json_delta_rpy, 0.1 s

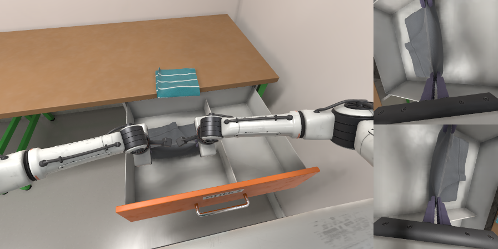R 498 -138 707, 39 -1 -92, 92 -2 39, 7. L 507 70 708, 40 -1 -92, -92 1 -40, 8. Base. Head -11 53. Camera 143 -15 1321, 59 -12 -80, -20 -98 0

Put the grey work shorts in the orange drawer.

{"right": {"position": {"x": -7.0, "y": 0.4, "z": -6.6}, "rotation": {"roll": -0.1, "pitch": 0.6, "yaw": 0.0}, "grip": 0.04}, "left": {"position": {"x": -6.9, "y": 0.1, "z": -6.5}, "rotation": {"roll": -0.1, "pitch": 1.0, "yaw": 0.0}, "grip": 0.03}}
